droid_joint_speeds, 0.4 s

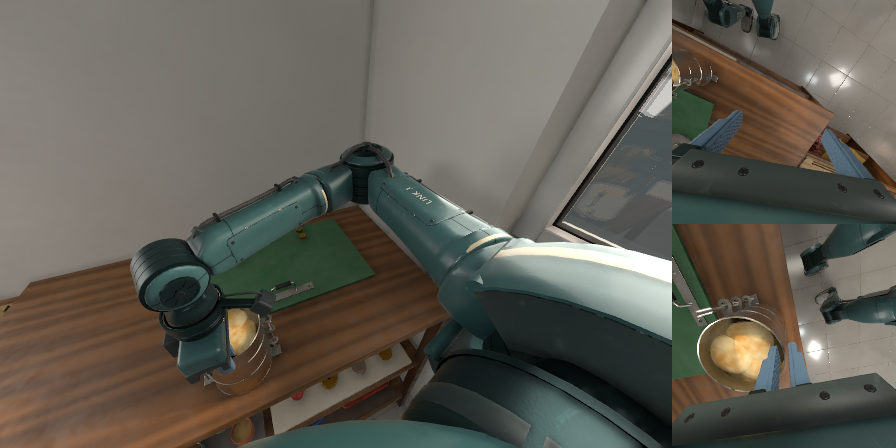R joints 93 20 -97 115 90 -84 20, 342 -15 154, 1 0 -100, -97 24 -1, 13. L joints -21 127 34 110 124 -85 36, 388 309 334, 0 0 -100, 0 100 0, 110. Torso joints 425. Base. Head -38 36. Camera 99 -54 549, 64 -50 -59, -61 -79 0

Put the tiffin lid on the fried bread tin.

[0.13, 0.08, 0.16, 0.36, 0.18, -0.11, 0.49, 0.54, 0.00, 0.01, 0.00, 0.00, 0.00, 0.00, 0.00, 0.00, 0.000, 0.000, 0.000, 0.000, 0.00, 0.00]
